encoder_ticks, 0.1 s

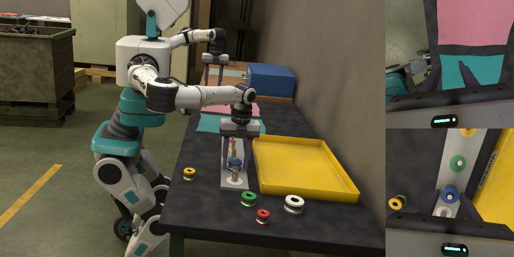R joints 97 77 -100 112 -90 86 -55, 395 -383 32, 0 0 -100, 100 -1 0, 62. L joints 108 59 -90 123 -73 99 -25, 360 240 152, 0 1 -100, 100 0 0, 55. Torso joints 282. Base. Camera 177 -1420 567, 5 93 -36, 100 -3 7
3146,2924,906,3326,1022,3023,1427,62,3282,2724,1025,3445,1214,3170,1760,55,282,0,0,2048

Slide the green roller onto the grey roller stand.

3160,2925,919,3327,1035,3046,1427,62,3281,2730,1027,3449,1213,3166,1758,55,282,0,0,2048
